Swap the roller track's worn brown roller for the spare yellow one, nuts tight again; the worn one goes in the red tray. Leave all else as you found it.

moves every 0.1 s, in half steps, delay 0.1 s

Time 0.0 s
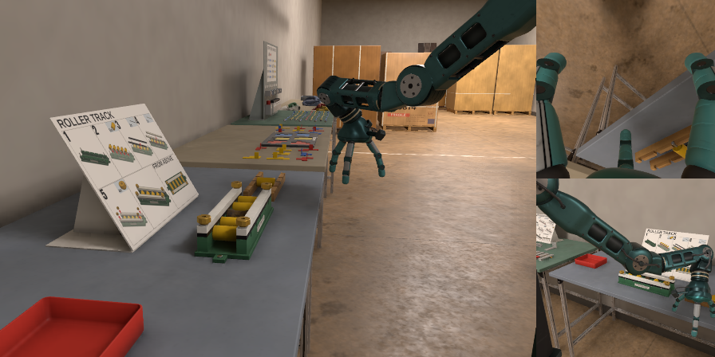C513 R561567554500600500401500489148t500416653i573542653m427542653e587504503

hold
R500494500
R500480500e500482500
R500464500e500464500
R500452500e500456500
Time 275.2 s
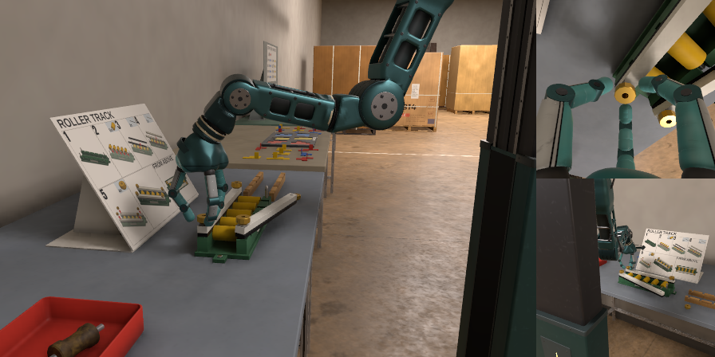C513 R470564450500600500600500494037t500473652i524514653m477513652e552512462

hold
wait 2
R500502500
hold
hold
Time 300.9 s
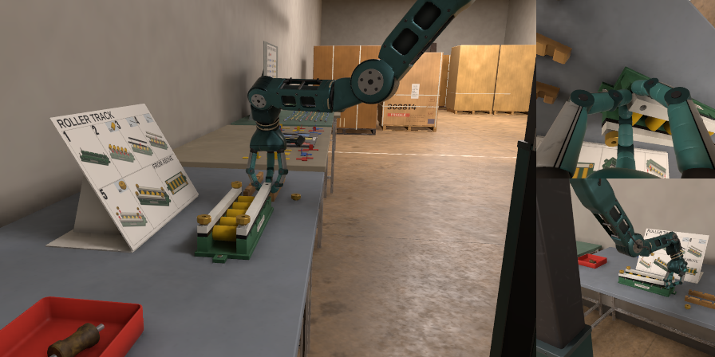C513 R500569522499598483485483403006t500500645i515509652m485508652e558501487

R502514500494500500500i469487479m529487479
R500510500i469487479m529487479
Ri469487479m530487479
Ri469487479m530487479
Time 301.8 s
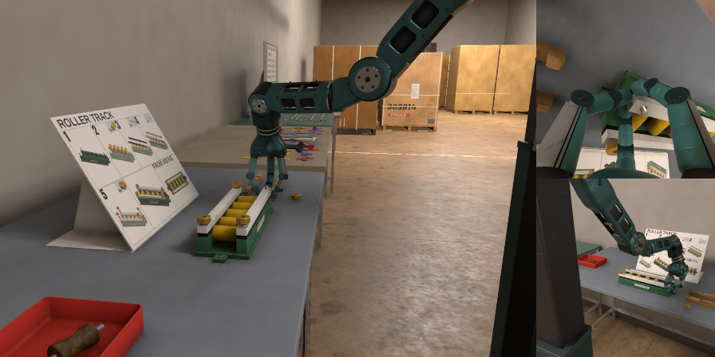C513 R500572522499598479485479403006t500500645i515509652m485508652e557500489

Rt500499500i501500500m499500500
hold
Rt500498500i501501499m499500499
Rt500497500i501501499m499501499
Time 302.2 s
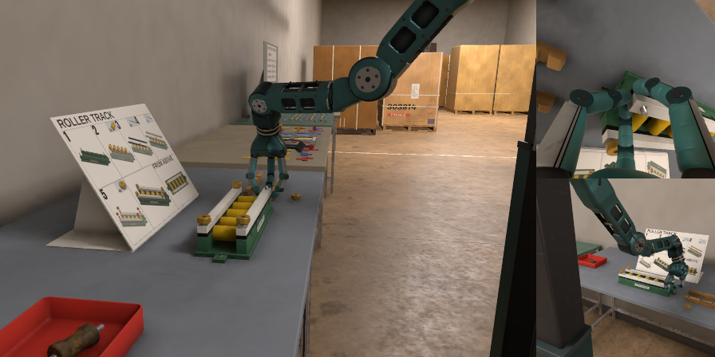C513 R500572522499598479485479403010t500499645i517510653m483510653e557500489

Rt500490502i505503500m496502499
Rt500480505i510506500m490506500
Rt500479505i508505500m490506500
Rt500484504i504502500m494503500
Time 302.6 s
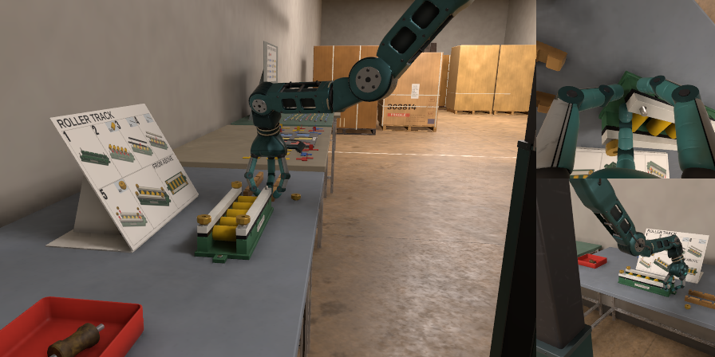C513 R500572522499598479485479403030t500484649i524514652m477513652e557500489

Rm500500501
Rt500496502
hold
hold
R500496500
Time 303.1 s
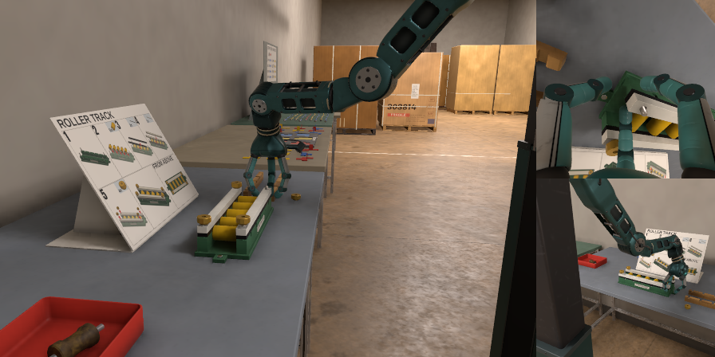C513 R500572522499598479485479403042t500471652i526515652m474515653e557500489

R500488500
R500480500
R504472504502494502500
R510468510504488502500
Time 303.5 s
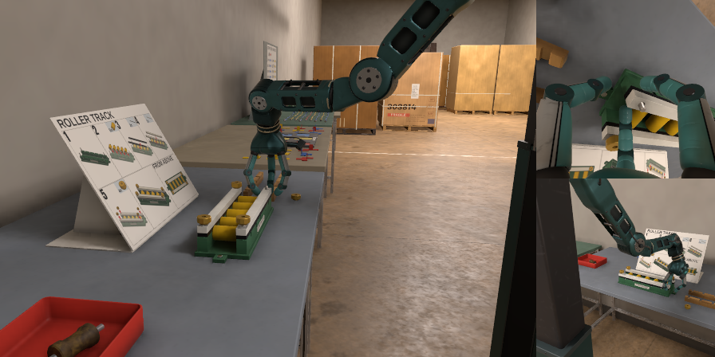C513 R500570522499598479485479403042t500471653i526515652m475515653e557501489

R523472527508480502500
R536480544510474502500
R550492558512470505500
R553498564514466505500
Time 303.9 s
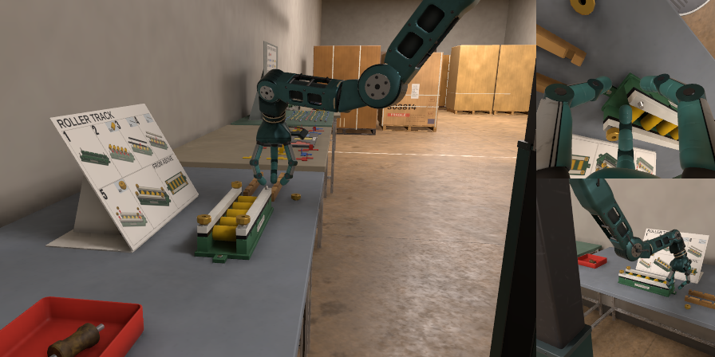C513 R505564528499599484499484401041t500471653i526515652m475515653e563504488

R551506562514466503500
R546512558514468501500
R536520546512474501500
R527526533510478500500
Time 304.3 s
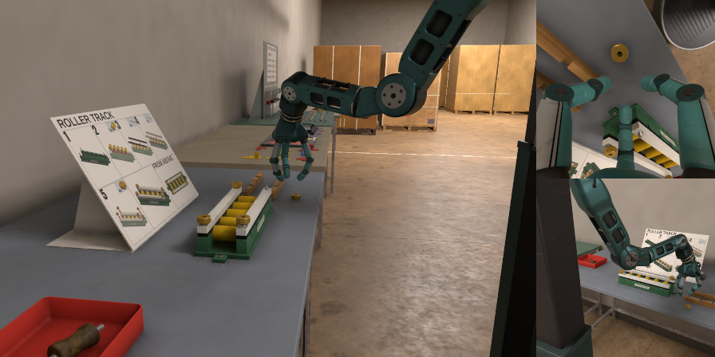C513 R516565542500600494523494403041t500471653i526515652m475515653e573509489

R517530517508484500500
R508526506506488500500
R502516502
hold
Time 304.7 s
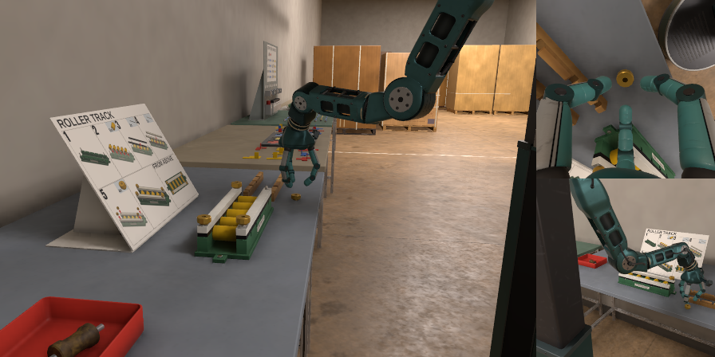C513 R520571546500600500536500407041t500471653i526515652m475515653e577511488

hold
hold
R502510500
R502522500
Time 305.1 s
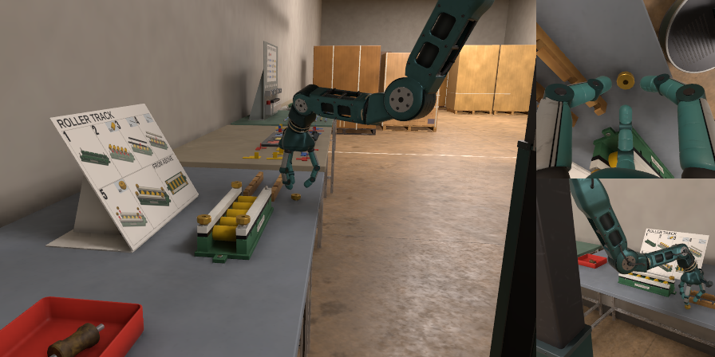C513 R520572547500600500536500407041t500471653i526515652m475515653e577511488

R500532500
R500534500
R500528500
R500522500
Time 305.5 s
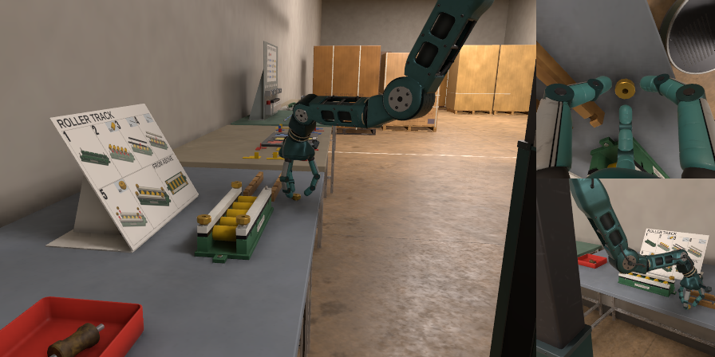C513 R520578547501600500536500407041t500471653i526515652m475515653e576510488

hold
hold
R500500500
hold
Rt500503500i498499500m504498499
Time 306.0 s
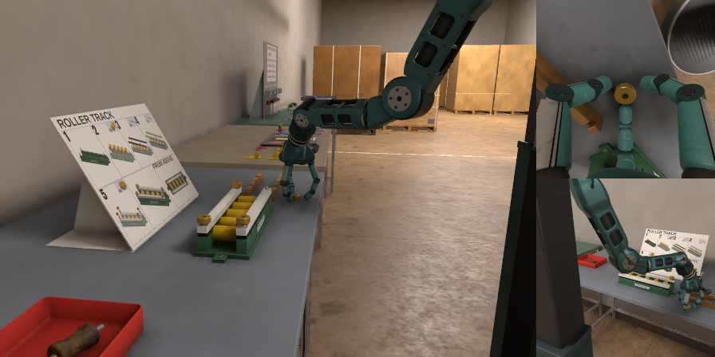C513 R520581547500600500536500407041t500471653i526515652m475515653e576510489

Rt500509500i493496500m508495499
Rt500511500i490494501m510494500
Rt500505500i491495500m504498500
Ri495497500m501499500
